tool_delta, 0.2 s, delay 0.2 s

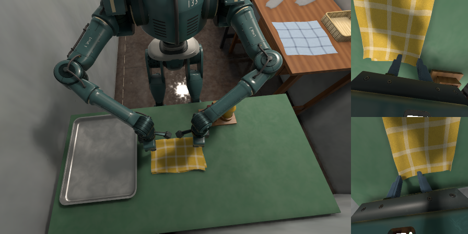R -128 748 202, 1 100 -6, 15 -6 -99, 40. L 82 753 220, 0 100 -4, 2 4 100, 40. Base. Camera 796, -2 91 42, 100 2 0

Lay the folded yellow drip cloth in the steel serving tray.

R501478504507501500500 L502522503494501500500 B500500500
